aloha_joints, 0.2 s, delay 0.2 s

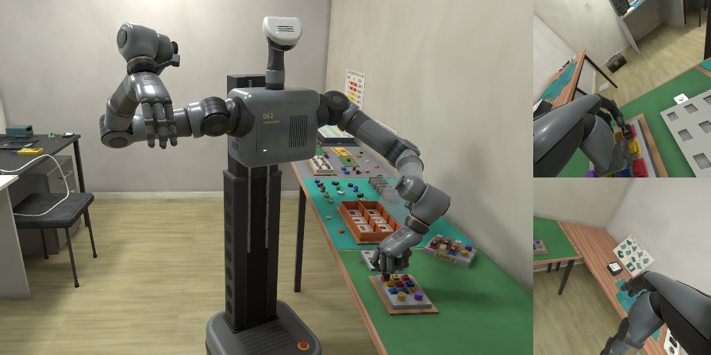R joints -30 76 76 128 98 -99 20, 354 -459 434, 0 0 -100, 100 0 0, 96, tips 17 -13 122, 29 106 123, 6 107 125, -18 107 121. L joints 49 41 -50 88 88 -74 -57, 568 89 48, 3 11 -99, 19 98 11, 9, tips 17 -28 108, 25 -64 109, 6 -44 74, -13 -40 66. Torso joints 681. Base. Camera 1218 -658 644, -83 45 -34, 47 88 2
[0.849, 0.713, -0.869, 1.533, 1.528, -1.300, -0.999, 0.10, 0.017, -0.028, 0.108, 0.025, -0.064, 0.109, 0.006, -0.044, 0.074, -0.013, -0.040, 0.066, -0.519, 1.329, 1.323, 2.227, 1.706, -1.720, 0.353, 1.00, 0.017, -0.013, 0.122, 0.029, 0.106, 0.123, 0.006, 0.107, 0.125, -0.018, 0.107, 0.121, 0.681, 0.000, 0.000, 0.000]

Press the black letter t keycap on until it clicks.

[0.856, 0.734, -0.892, 1.535, 1.476, -1.307, -1.006, 0.10, 0.017, -0.028, 0.108, 0.025, -0.065, 0.109, 0.006, -0.044, 0.075, -0.013, -0.040, 0.066, -0.519, 1.329, 1.324, 2.227, 1.707, -1.721, 0.353, 1.00, 0.017, -0.013, 0.122, 0.029, 0.106, 0.124, 0.006, 0.107, 0.125, -0.018, 0.107, 0.121, 0.681, 0.000, 0.000, 0.000]
